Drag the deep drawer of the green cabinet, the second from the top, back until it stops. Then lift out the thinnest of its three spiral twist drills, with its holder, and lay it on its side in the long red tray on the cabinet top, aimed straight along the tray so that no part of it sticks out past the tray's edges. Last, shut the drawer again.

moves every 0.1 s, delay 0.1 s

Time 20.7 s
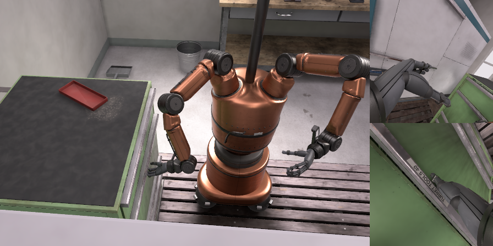C544 R451792484406468508468595503000t554580567i520568588m504571593r489566589e484719513 L598731441402519504506510599081t513510603i518411604m503411605r489410602e664665503

Ri500495497
R514498497
hold
Rr500493497
R515498497i499494497r500492497
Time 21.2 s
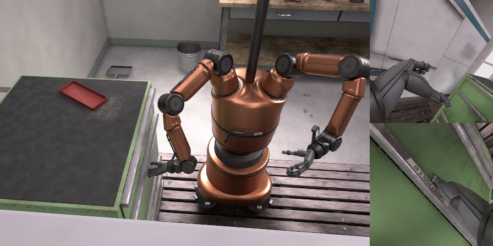C544 R451792484406468508468595503000t554580567i520569588m504571593r489567589e484719513 L598731441402519504506510599081t513510603i518411604m503411605r489410602e664665503

hold
hold
hold
R516499496
hold
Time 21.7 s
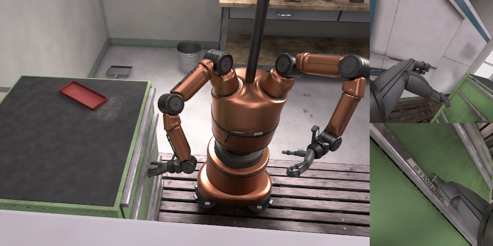C544 R451792484406467508467594503000t554580567i519569588m504571593r488567589e484719513 L598731441402519504506510599081t513510603i518411604m503411605r489410602e664665503

Ri500493496
R517498496r501491497
hold
Ri500493496
hold
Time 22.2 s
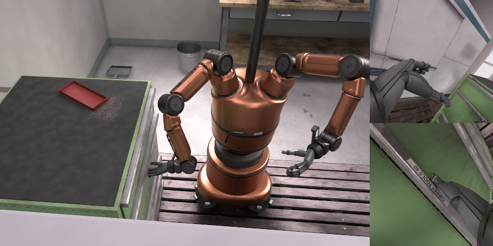C544 R451792484406467508467594503000t554580567i519569588m504571593r489567589e484719512 L598731441402519504506510599081t513510603i518411604m503411605r489410602e664665503

R518498497
hold
R519498496i500492496
hold
Ri500492495r501490497
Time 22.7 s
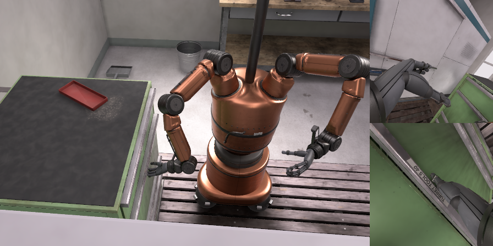C544 R452792484406466509467594503000t554580567i519569588m504571593r489567589e485719512 L598731441402519504506510599081t513510603i518411604m503411605r489410602e664665503

R520498496
R521498496r500490496
hold
R522499496i500491495r500489496
R522498496
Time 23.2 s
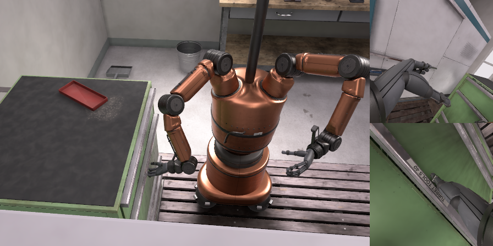C544 R452792484406466509466594503000t554580567i520569588m504571593r489567589e485720512 L598731441402519504506510599081t513510603i518411604m503411605r489410602e664665503

R522498496
Ri500491494
R519498497
hold
hold
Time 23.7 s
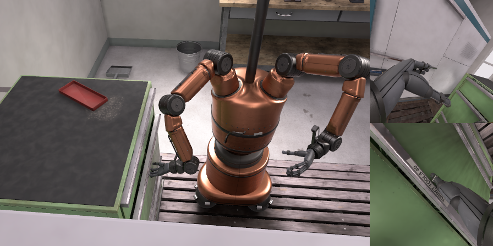C544 R455792484406467508468595503000t554580567i520567587m504571593r489565588e485720512 L598731441402519504506510599081t513510603i518411604m503411605r489410602e664665503

R512497497
hold
Ri499496497 L502499501
R506496498i499497498r500494499
R507496498i499498499
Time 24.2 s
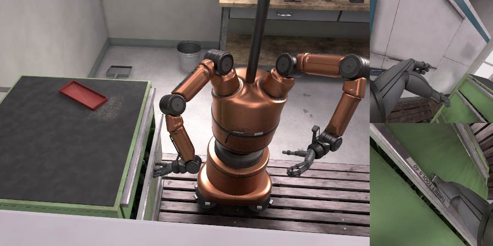C544 R457793483405470507470595503000t554580567i520564585m504571593r489563587e486719511 L598732441402519504506510599081t513510603i518411604m503411605r489410602e664665503

R507496498r500495500
R508496498i499498500r500495500
R510496498i500498500r500496500
R511496497i500498499
R513497497i500498499 L501498502
